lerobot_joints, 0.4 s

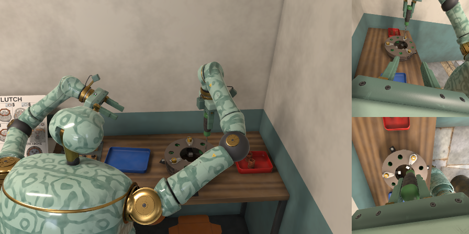R joints 146 49 -102 81 -128 146 34, 542 -343 270, 0 -3 -100, -87 -50 1, 29. L joints 96 35 -46 108 -90 78 142, 494 9 285, 0 -91 -42, -100 0 0, 52. Torso joints 169. Base. Camera -515 -482 991, 81 21 -55, 26 -97 2
{"right_j1.pos": 146.4, "right_j2.pos": 49.0, "right_j3.pos": -102.4, "right_j4.pos": 80.5, "right_j5.pos": -127.7, "right_j6.pos": 146.4, "right_j7.pos": 33.6, "right_grip.pos": 26, "left_j1.pos": 96.4, "left_j2.pos": 34.6, "left_j3.pos": -46.3, "left_j4.pos": 108.2, "left_j5.pos": -90.2, "left_j6.pos": 77.6, "left_j7.pos": 142.0, "left_grip.pos": 48, "t1.pos": 168.6, "forward.pos": 0.0, "left.pos": 0.0, "turn_left.pos": 0.0}

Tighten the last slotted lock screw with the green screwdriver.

{"right_j1.pos": 147.1, "right_j2.pos": 48.3, "right_j3.pos": -103.1, "right_j4.pos": 79.5, "right_j5.pos": -127.9, "right_j6.pos": 147.3, "right_j7.pos": 54.7, "right_grip.pos": 0, "left_j1.pos": 96.4, "left_j2.pos": 34.7, "left_j3.pos": -46.2, "left_j4.pos": 108.3, "left_j5.pos": -90.2, "left_j6.pos": 77.6, "left_j7.pos": 142.0, "left_grip.pos": 48, "t1.pos": 168.6, "forward.pos": 0.0, "left.pos": -0.1, "turn_left.pos": 0.0}
